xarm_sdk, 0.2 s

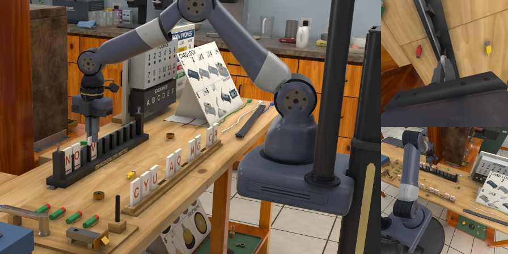R 608 154 888, 0 0 -100, -100 0 0, 7. Base. Camera -239 1512 1389, 36 -89 -28, -92 -38 5
arm.set_servo_cartesian([607.8, 153.9, 888.2, 179.9, 0.1, -89.9])
arm.set_gripper_position(52)
base.move(0.0, 0.0, 0.0)

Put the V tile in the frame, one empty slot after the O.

arm.set_servo_cartesian([606.8, 153.8, 886.9, 180.0, 0.1, -89.9])
arm.set_gripper_position(0)
